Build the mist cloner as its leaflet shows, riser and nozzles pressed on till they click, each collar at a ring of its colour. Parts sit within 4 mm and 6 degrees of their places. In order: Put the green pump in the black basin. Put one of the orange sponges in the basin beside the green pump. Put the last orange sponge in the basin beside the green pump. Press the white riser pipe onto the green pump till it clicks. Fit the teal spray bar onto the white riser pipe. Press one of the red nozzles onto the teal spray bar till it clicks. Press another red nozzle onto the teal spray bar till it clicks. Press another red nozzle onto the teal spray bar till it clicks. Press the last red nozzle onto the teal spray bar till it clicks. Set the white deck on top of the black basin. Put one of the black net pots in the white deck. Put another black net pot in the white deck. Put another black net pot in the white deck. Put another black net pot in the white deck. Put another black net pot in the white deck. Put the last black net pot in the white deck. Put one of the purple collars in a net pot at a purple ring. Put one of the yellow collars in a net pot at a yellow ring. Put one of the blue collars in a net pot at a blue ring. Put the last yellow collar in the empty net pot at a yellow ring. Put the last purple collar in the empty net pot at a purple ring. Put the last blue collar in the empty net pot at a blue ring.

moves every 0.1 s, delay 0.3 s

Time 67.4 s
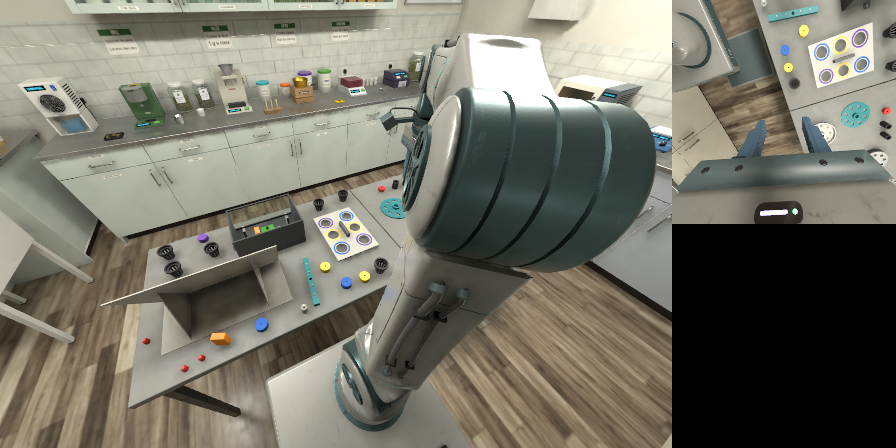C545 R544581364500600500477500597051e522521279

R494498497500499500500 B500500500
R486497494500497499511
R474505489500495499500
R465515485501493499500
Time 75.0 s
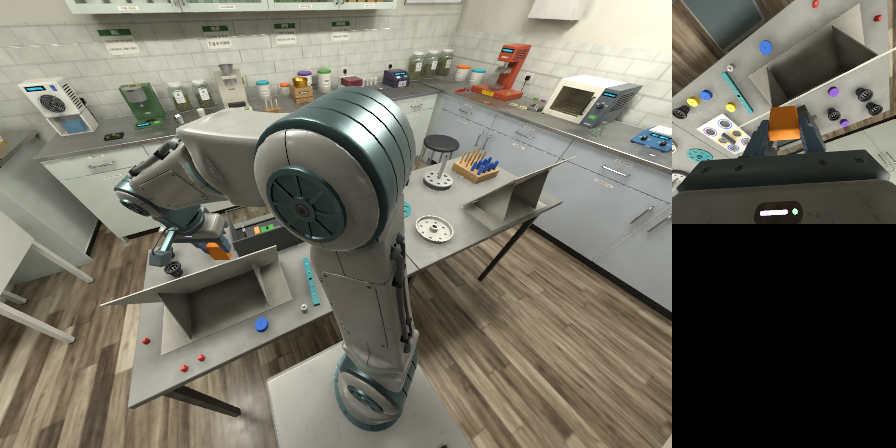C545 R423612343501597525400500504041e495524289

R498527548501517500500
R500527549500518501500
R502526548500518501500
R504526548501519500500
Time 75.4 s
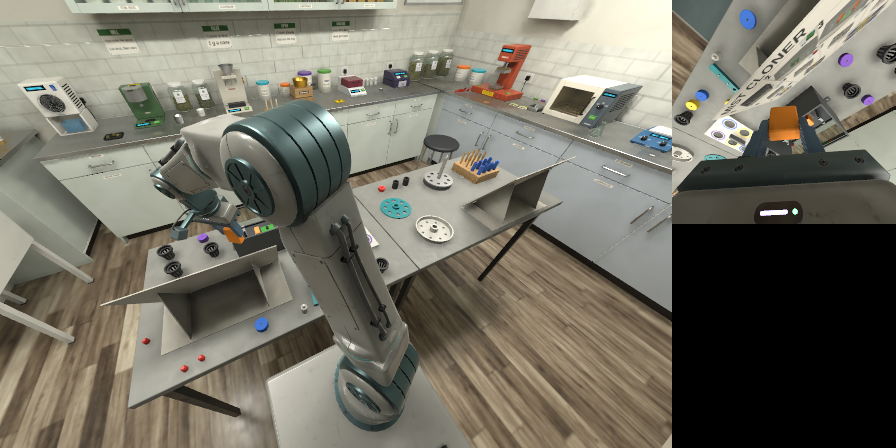C545 R423621362507597525403501524041e486529298

R505526548501519500500
R506526548501519500500
R508525547500519500500
R510525547500518500500
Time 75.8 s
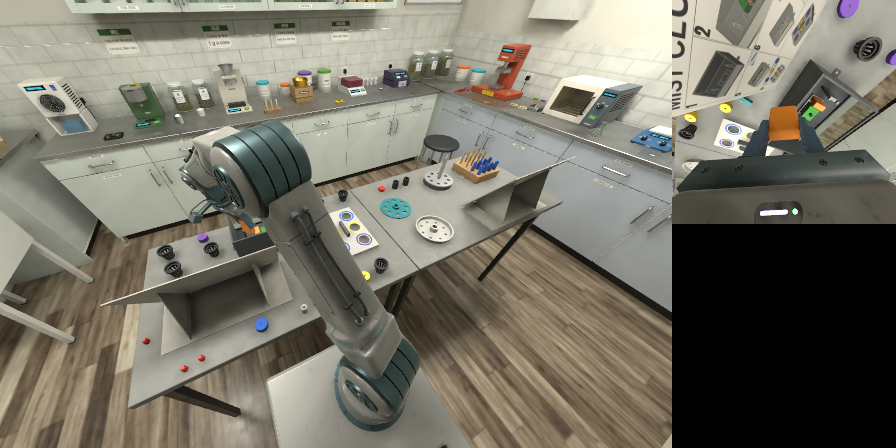C545 R424634385514597522415501553041e472541315

R510526547501518501500
R511527547501517500500
R510528545501516500500
R509531541501514500500
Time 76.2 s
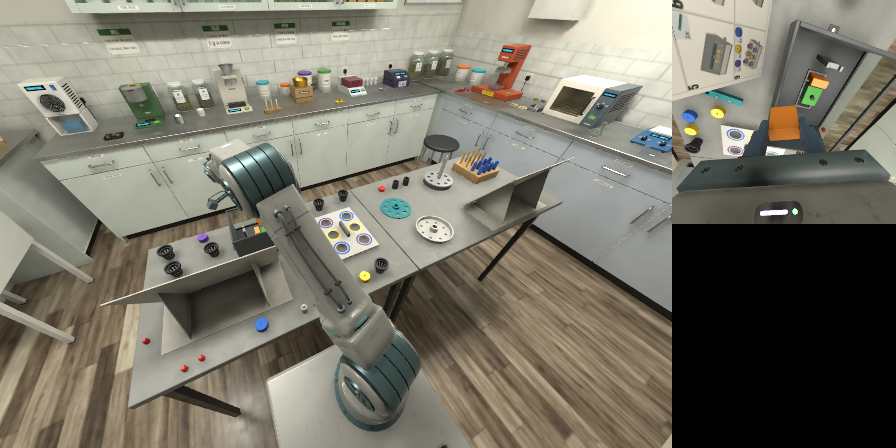C545 R428645405520597517433501574041e465556329

R508532535501512500500
R505531525500509500500
R503529515500507501500
R502523506
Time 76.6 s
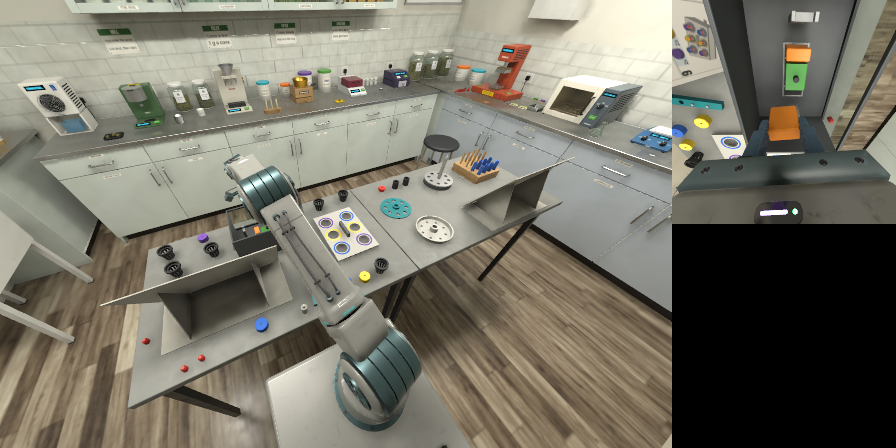C545 R431656421523596513448501586041e463571340

R501516502501501500500
R500508500
hold
hold
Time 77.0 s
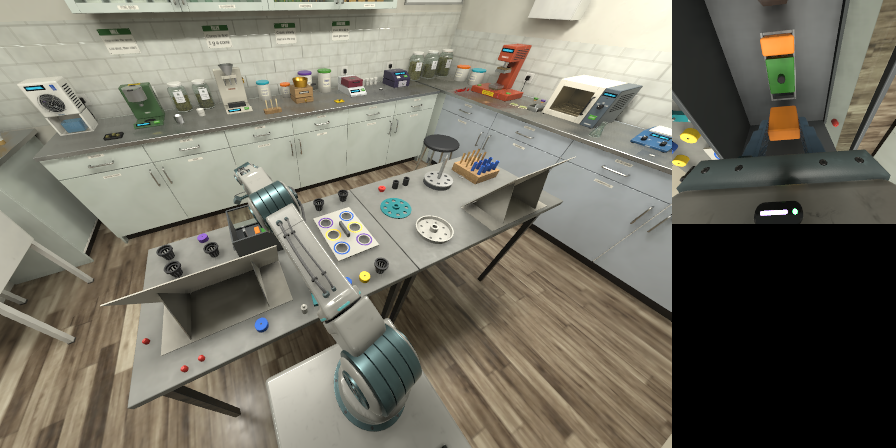C545 R432667426523597511456501590041e462585347

hold
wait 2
R499500500
hold
hold
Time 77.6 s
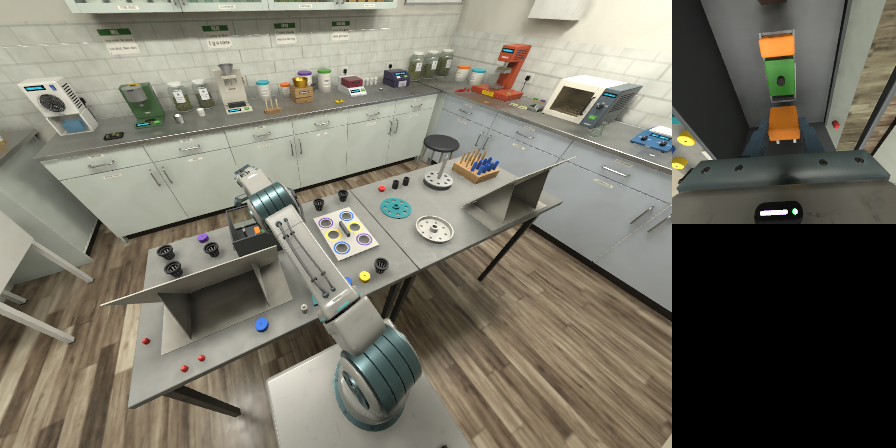C545 R432668426524596512456500590041e462585348

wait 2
R499501499500500501500
R497503498499500501500
R497505498499500501500
R498506499
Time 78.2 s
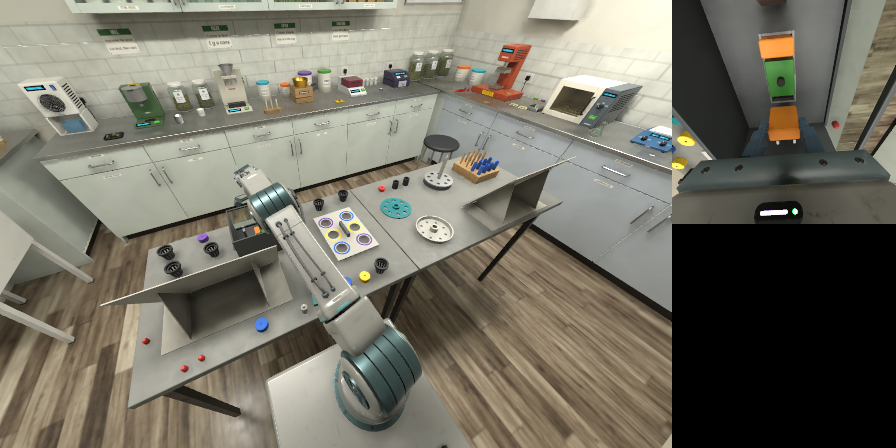C545 R432669426524596511456500590041e462586348

R499505500
R500505500
R500506500
R500506500
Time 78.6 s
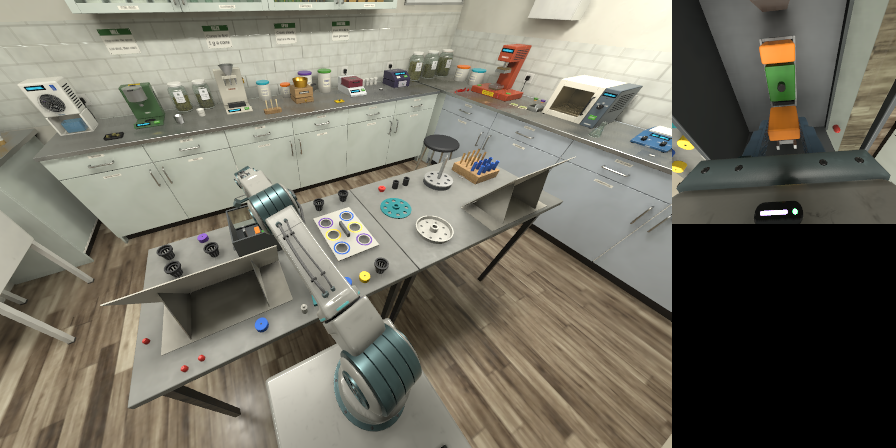C545 R431671426523597511456501590041e461587348

R500505500
R500505500
R500506500
R500506500
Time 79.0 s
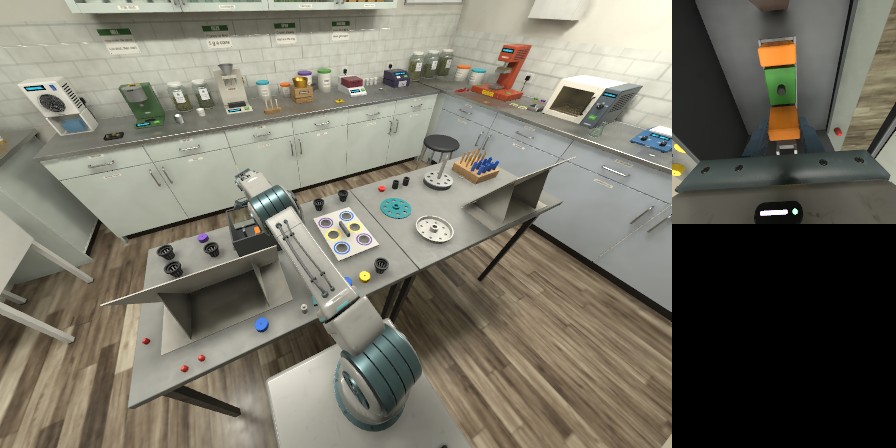C545 R431673426523597511456501590041e461588348

R500506500
R501506500
R501506500
R500505500
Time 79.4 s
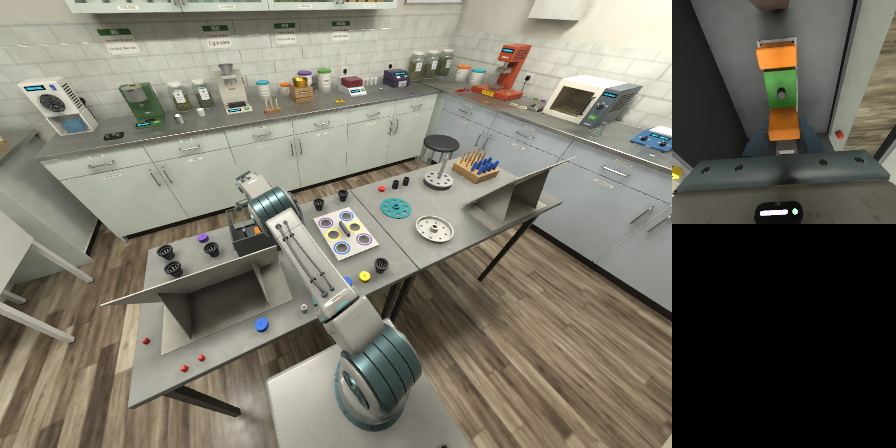C545 R431676426523597511456500590041e461590349

R500505500
R500506500
R500506500
R500506500
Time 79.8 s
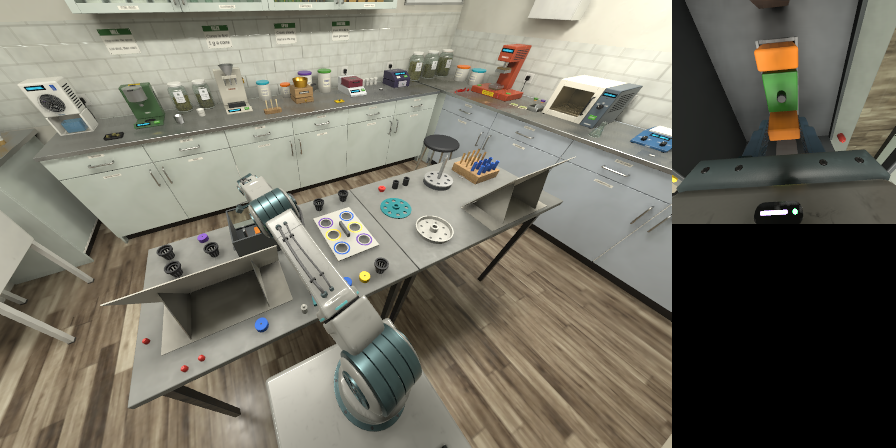C545 R431678426523597511456500590041e461591349

R500507500
R500508500
R500504500
R500502500
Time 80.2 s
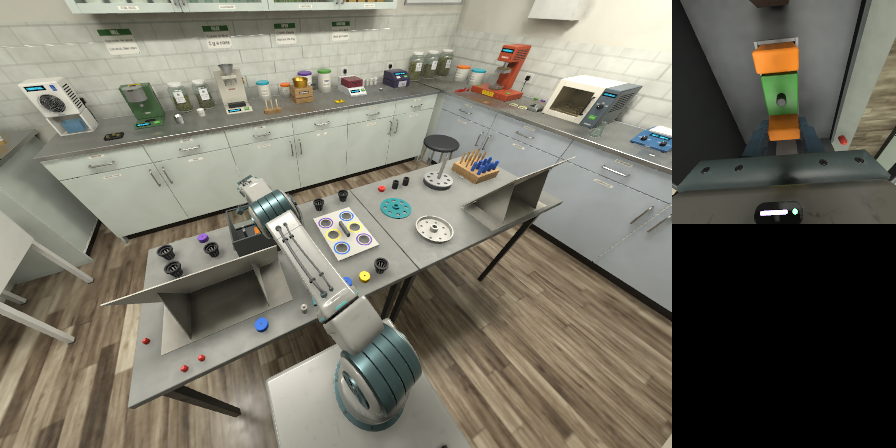C545 R431680426523597511456500590041e460592349

hold
hold
R500501500500500500515
R500501500500500500510
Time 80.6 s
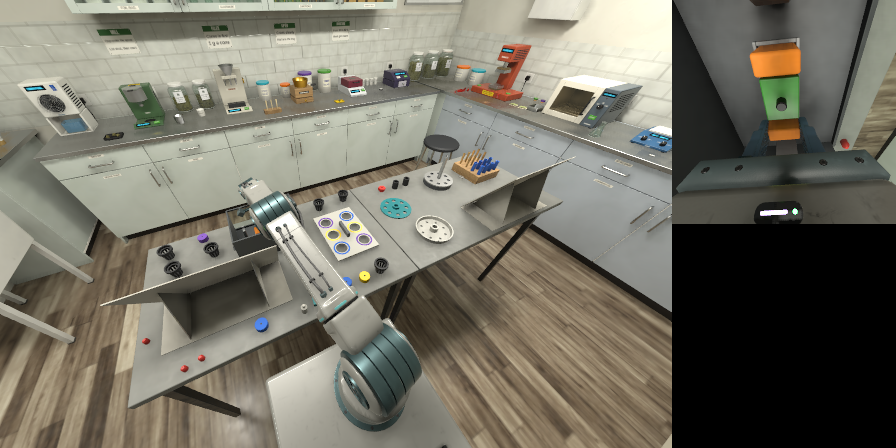C545 R431682426523597511456500590041e460593350

hold
hold
R500497500
R500490500
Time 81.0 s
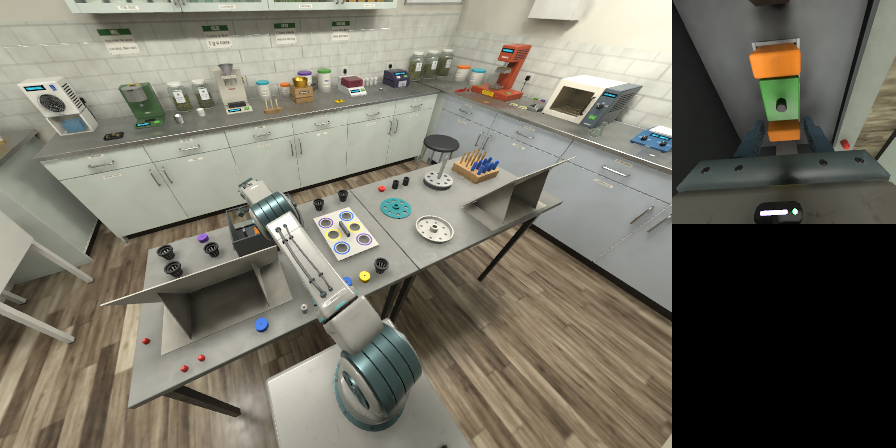C545 R431682426523597511456501590051e460594349

R500480500
R501468499500500501500
R502460497499500502491
R507455491498499504500
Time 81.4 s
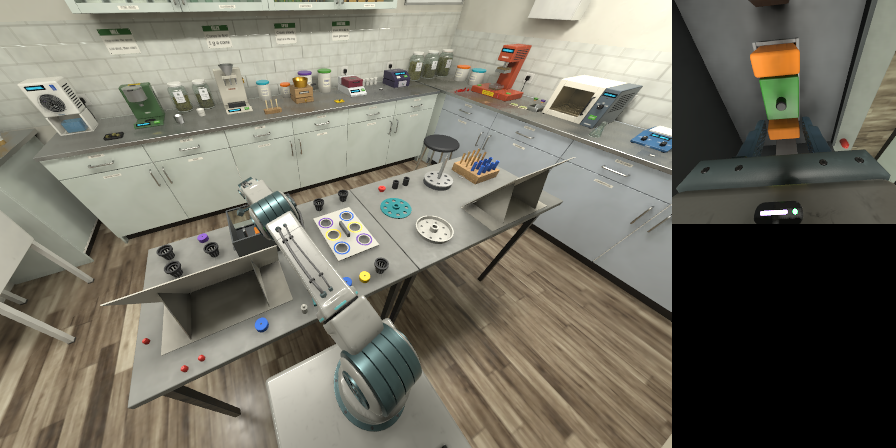C545 R431680426523597511456501590051e461591349

R514457483497498506500
R522464473496498507500
R527475465495498507500e531444481
R530486461495498508500
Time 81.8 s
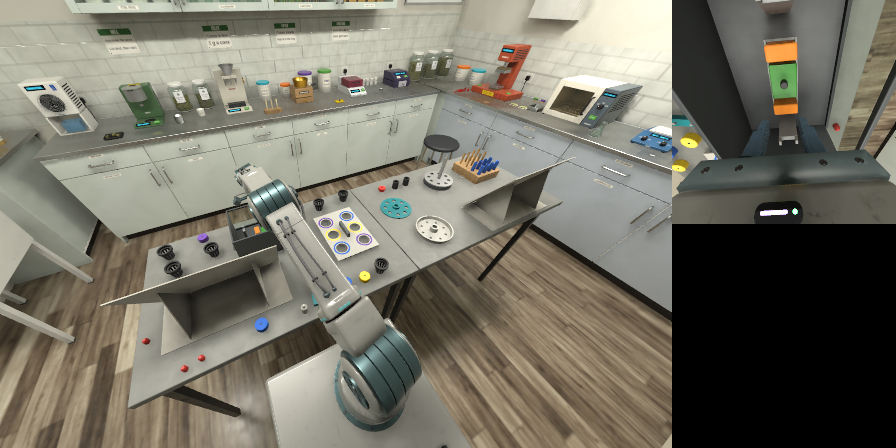C545 R433663423518598509455500589042e466574345

R532494460495498508500
R533500459495498509500
R532503459494498509500
R531504458494498509500
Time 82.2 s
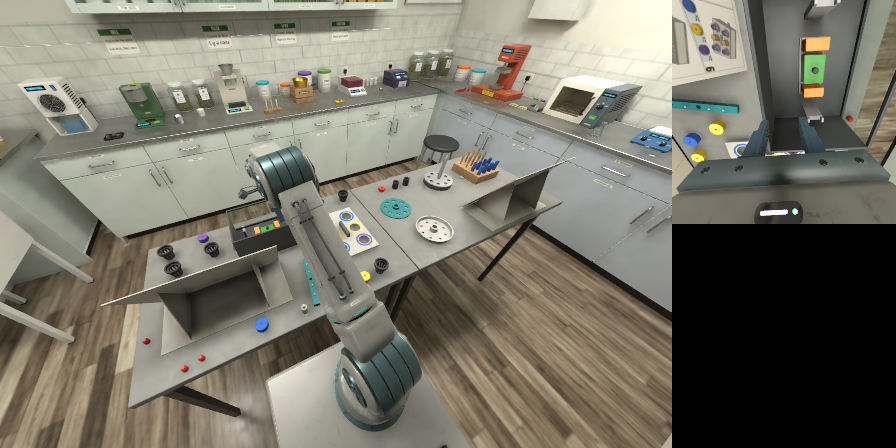C545 R443654411508600505452500588042e475557338

R530505457494498509500
R529506456494498509500
R528507456494498509500
R525508455494498509500
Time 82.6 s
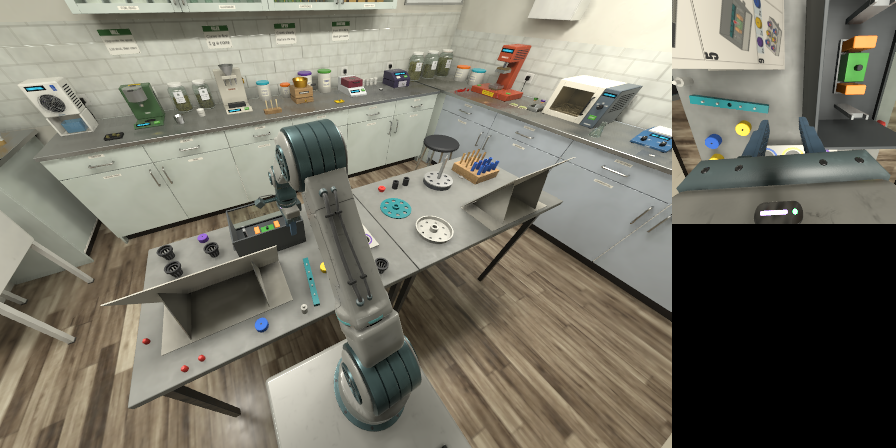C545 R456655393495600497450500586042e489543331

R522510453494497509500
R519511451494497508500
R514513451494498508500
R507515450494498508500
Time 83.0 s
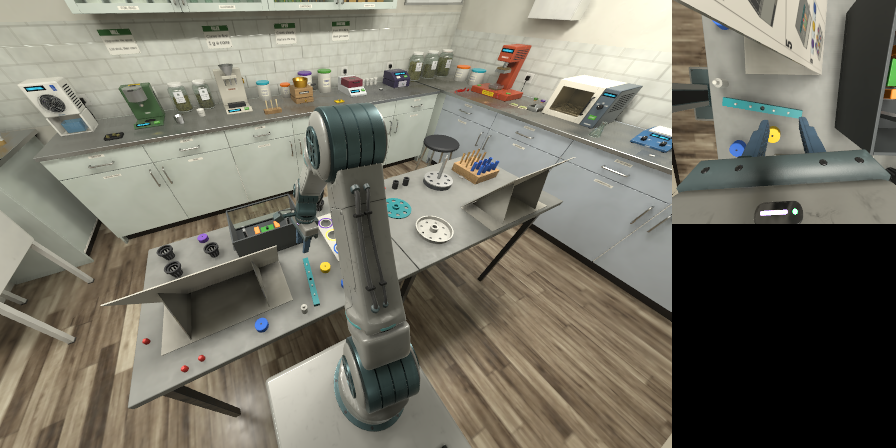C545 R469658372481597488447499585042e505535324

R501518451494498507500
R495519456495498506500
R492520463496499505500e512509516
R493519471497499504500
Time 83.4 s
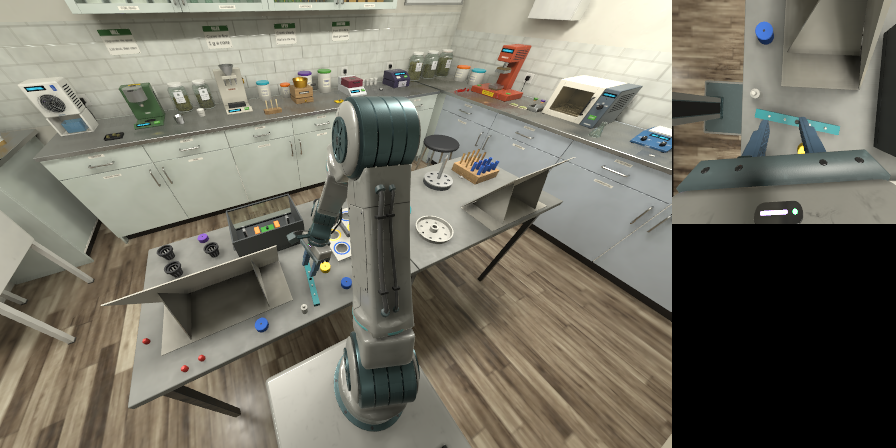C545 R474664351470593480444500583042e512534323

R496518479498499503500
R497515488
R498511495499500501500
R499505498
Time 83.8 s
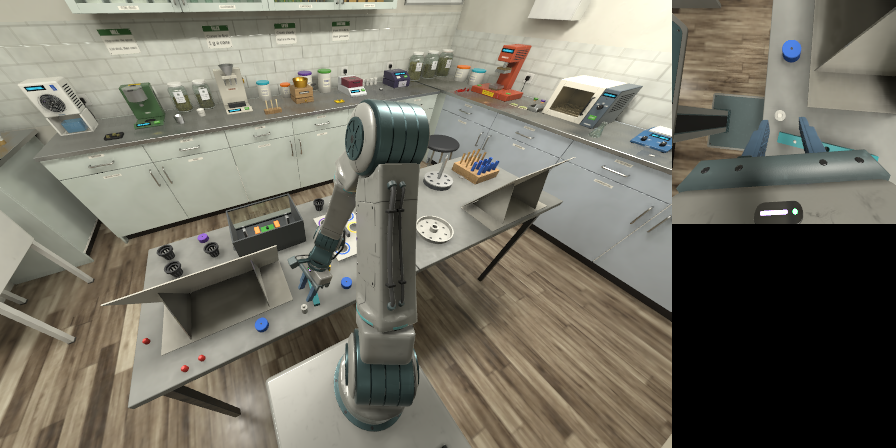C545 R471671337465590475442500582042e515537329

hold
hold
R497505500
R495512500
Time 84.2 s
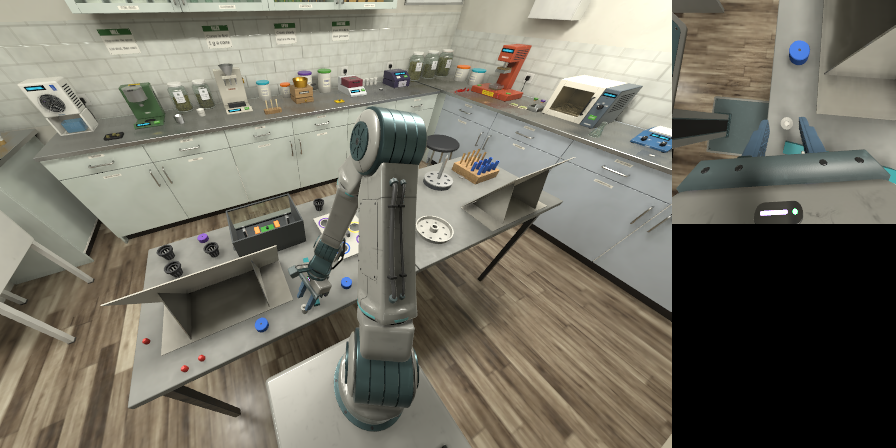C545 R470676333463589473442500581042e517541334

R495519500
R497523500
R499522500
R500518500
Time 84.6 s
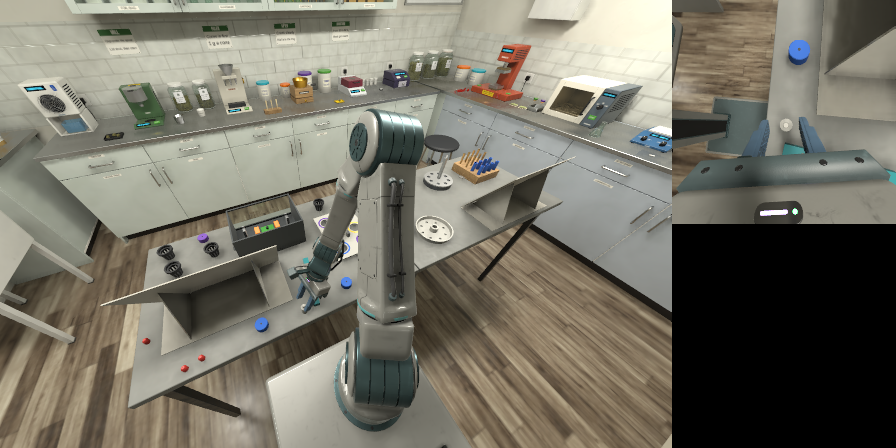C545 R469679334463589474442500581042e517543337

R500513500
R500508500
R500504500
hold
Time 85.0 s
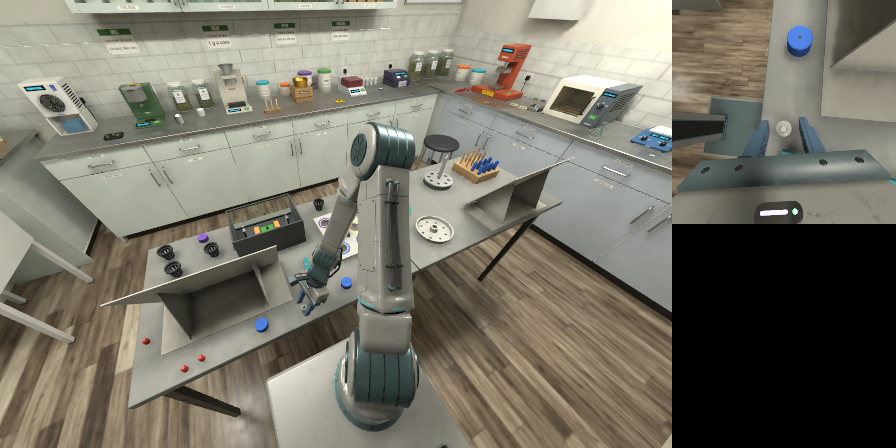C545 R469688333463589473442500581042e518552346

hold
R500500500500500500468
hold
hold
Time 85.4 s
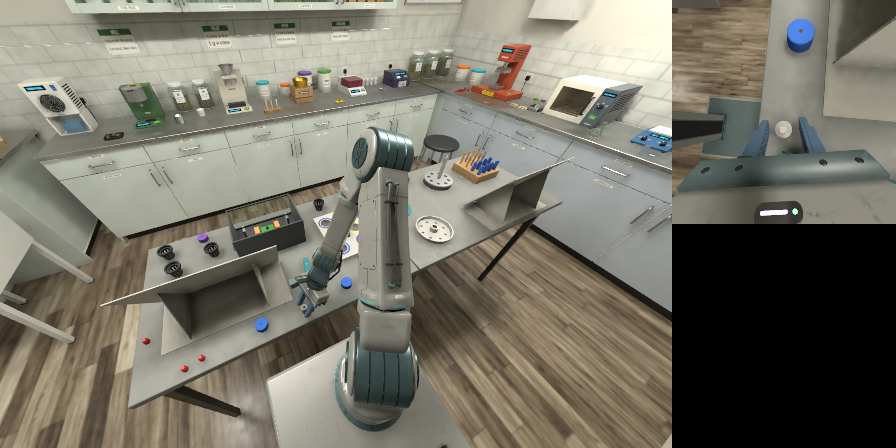C545 R469690333463589474442500581042e519554348

hold
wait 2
R500491500
R500481500
R501468501
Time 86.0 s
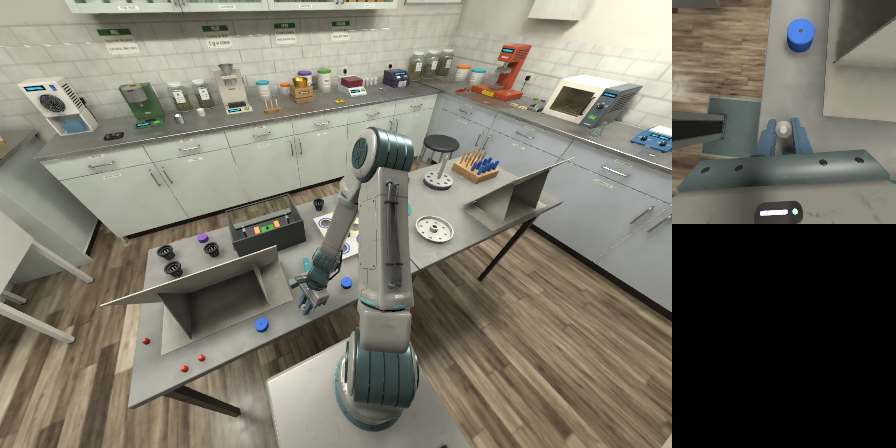C545 R469690333463589474442500581021e519554349

R501458504
R503454516500499500500
R505457528
R505463539499499500500
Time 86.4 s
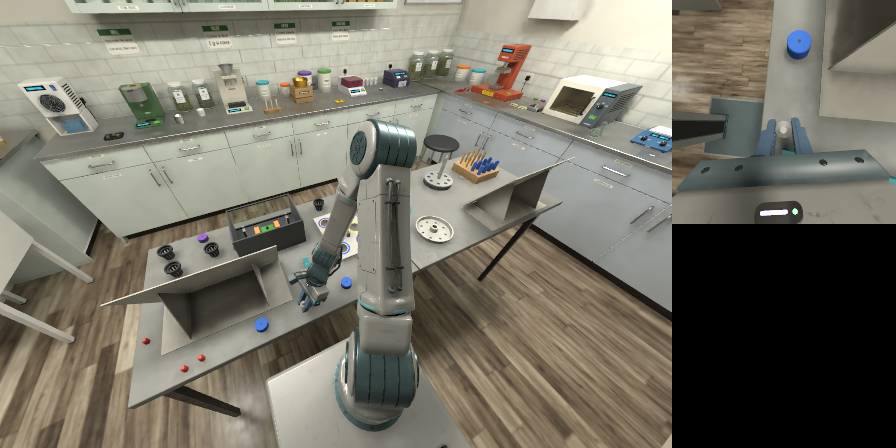C545 R469682334463589474442500582021e517546341

R504469546499499500500
R497475550500498500500
R490479551
R482483550500499500500
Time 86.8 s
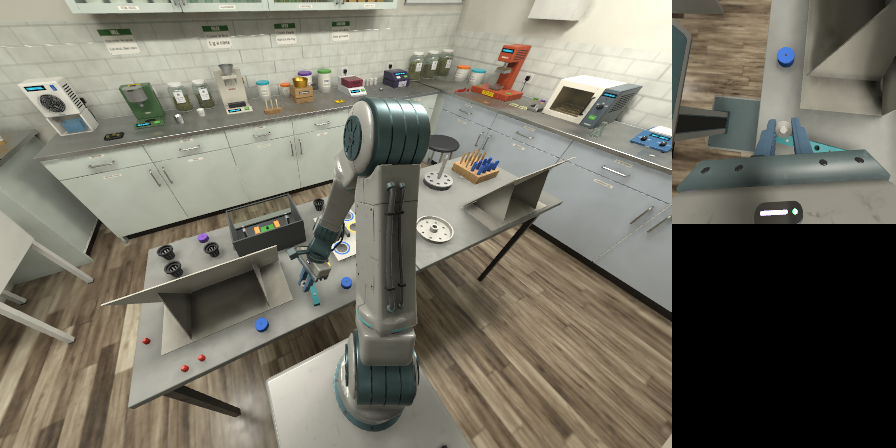C545 R470663347463589473441500581021e513534324

R476485548500499500500
R472488547500499500500
R469489545500498500500e488520525
R466491544
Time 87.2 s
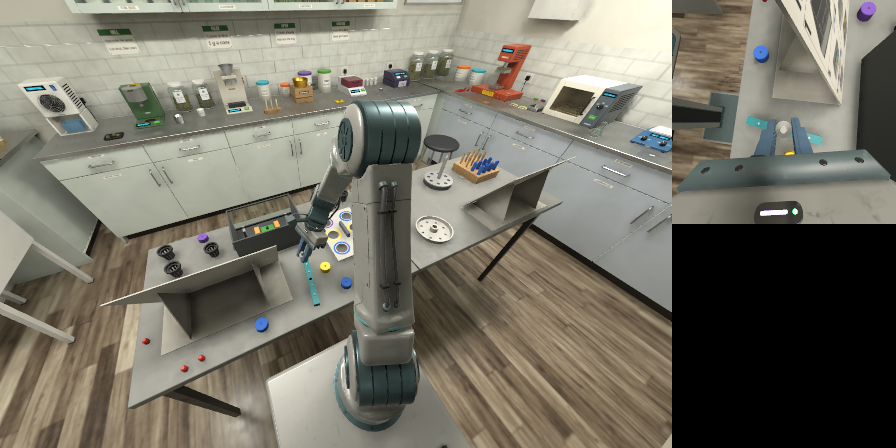C545 R465654368464589472439500579021e510538330

R465492543501499501500
R463493541501499501500
R462494541
R461498540500499500500
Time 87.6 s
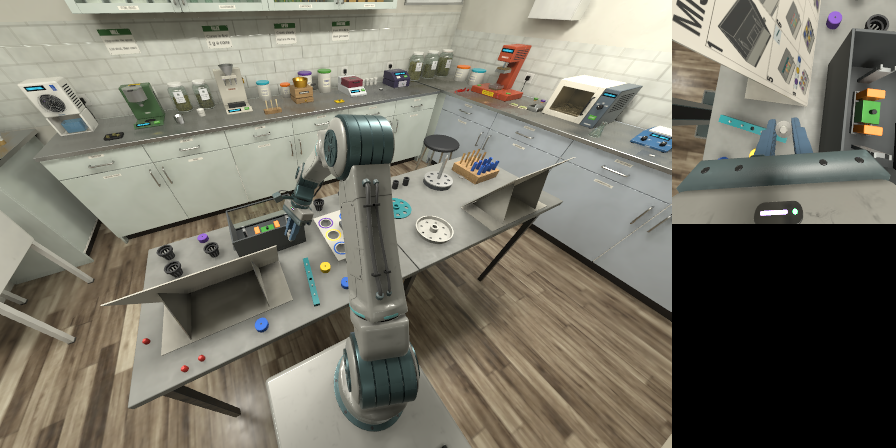C545 R453650385465589471437501578021e505545338

R461502540
R462510539500499501500
R465519536501499501500
R472531529
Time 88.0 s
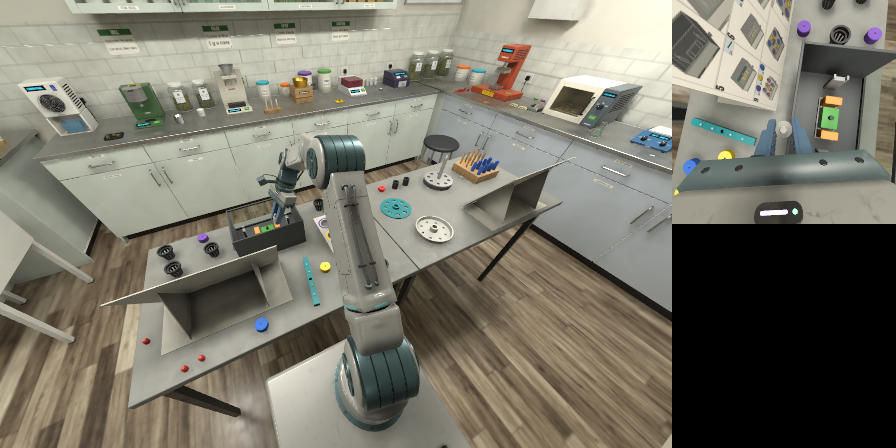C545 R438647402465589470436501577021e496558349

R479537521
R488537512500499501500
R495532505
R499525501
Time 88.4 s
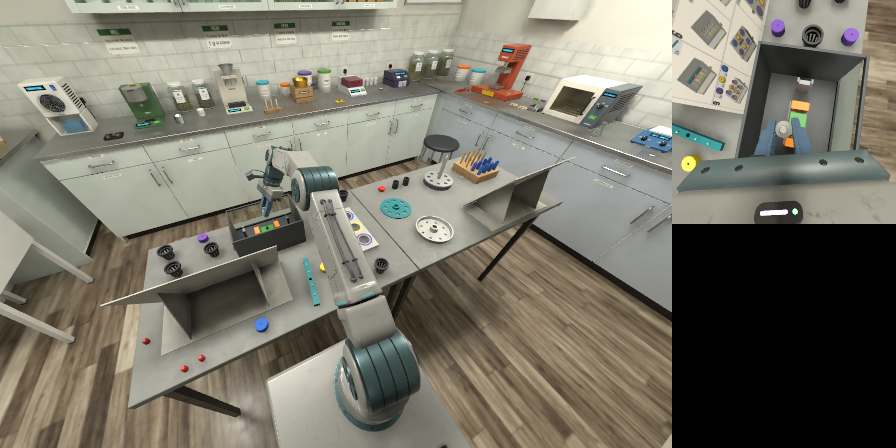C545 R422657418466589470435501576021e482588360

R500516500
R500508500
hold
hold
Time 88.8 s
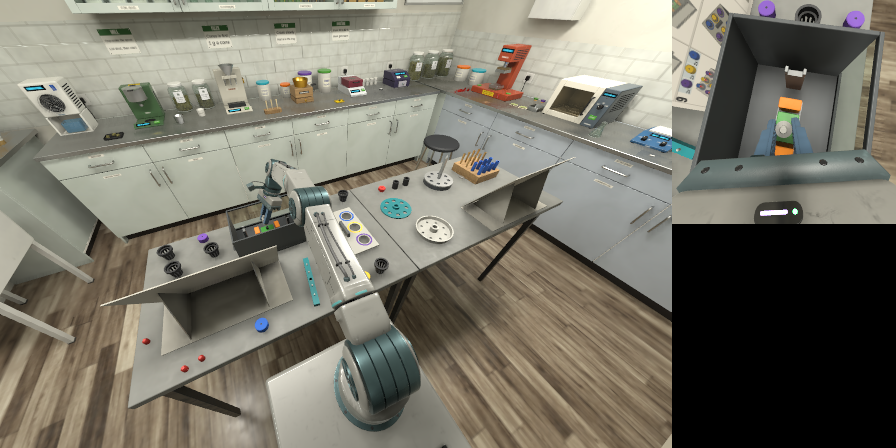C545 R420669420465589469434500575021e480597362

R501500500
hold
R500502501
R500504501
R500506501
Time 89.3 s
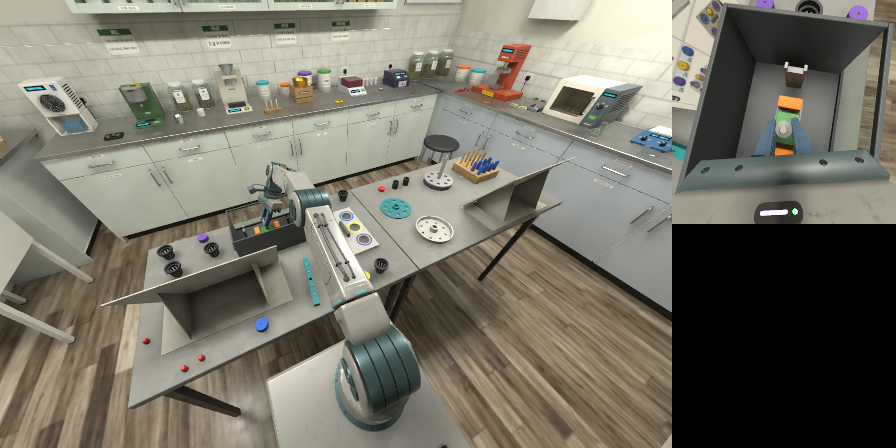C545 R420671420465589469434500575021e480598362

R500506500
R500506500
R500506500
R500506500
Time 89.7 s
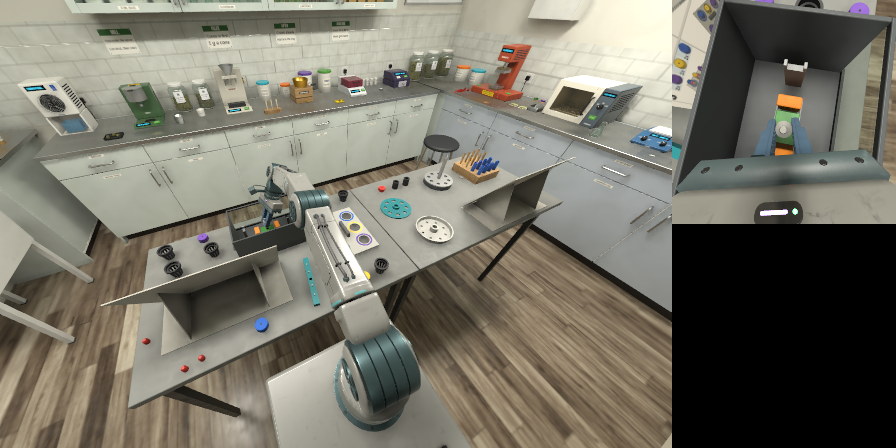C545 R420673420465589469434500575021e480600363

R500505500
R500505500
R500505500
R500506500
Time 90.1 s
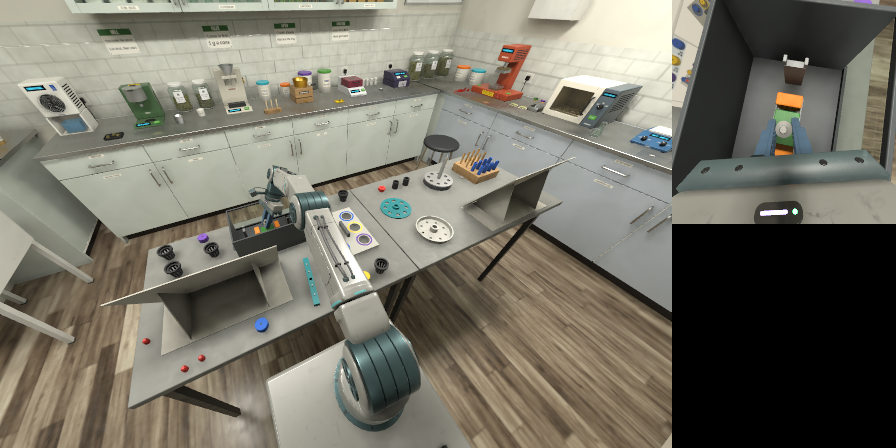C545 R420675420465589469434500575021e480601363

R500506500
hold
hold
R500503500
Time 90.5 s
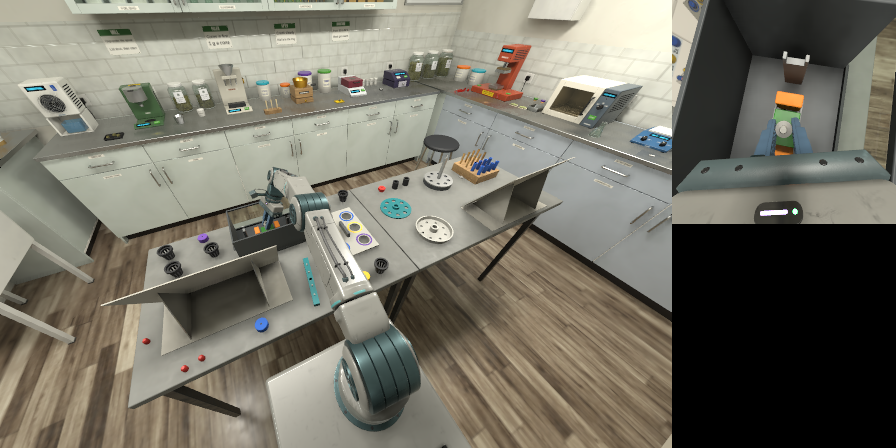C545 R420676421465589470434500575021e480602363

R500501500500500500515
R500500500500500500510
hold
hold
R500498500
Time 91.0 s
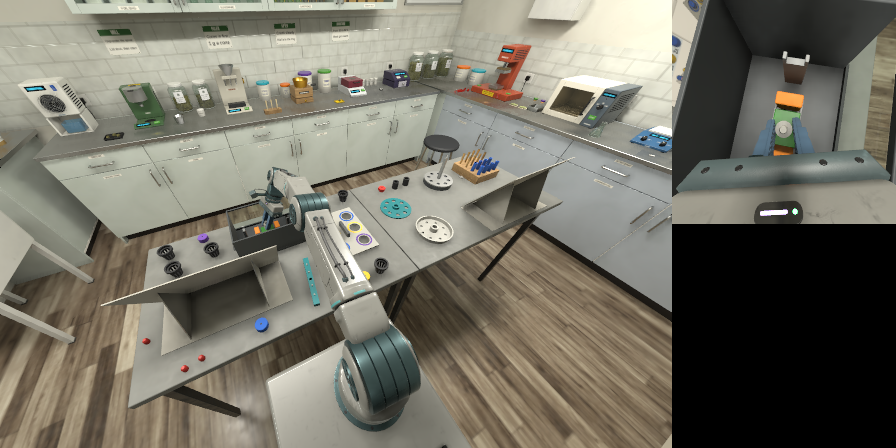C545 R420677420465589469434500575036e480602363

R500492500
R501482499
R502468498501498500500
R505459495501495499511
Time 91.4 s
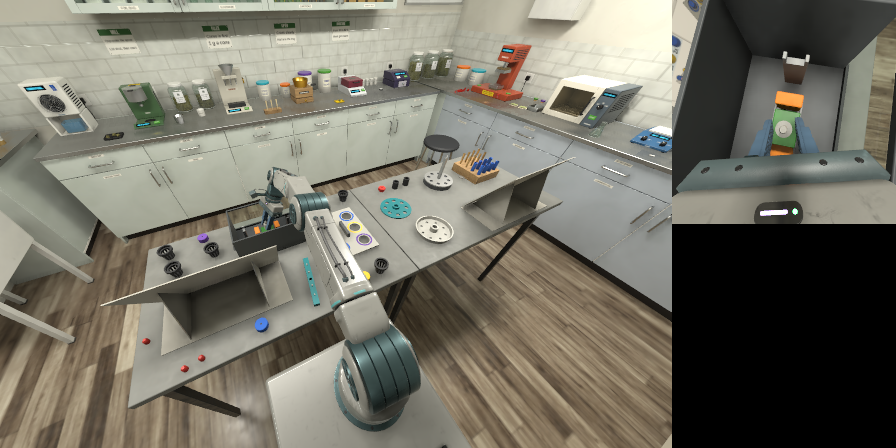C545 R420676420465589469434500575031e480601363

R515458485502490498500
R525465474503486497500
R533475466504483497500
R537486461504482496500
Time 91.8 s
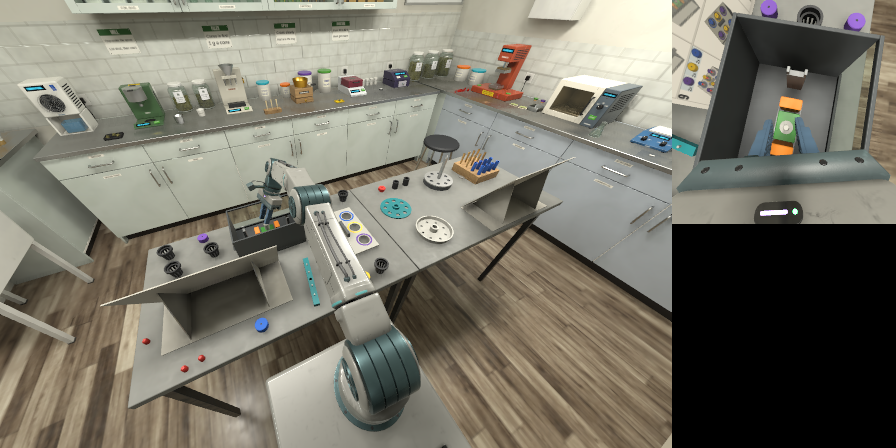C545 R421662419467589469430500572042e482588360

R537495462504481496500
R536499463504481497500e518462480
R534502465504481497500
R534503466505481497500
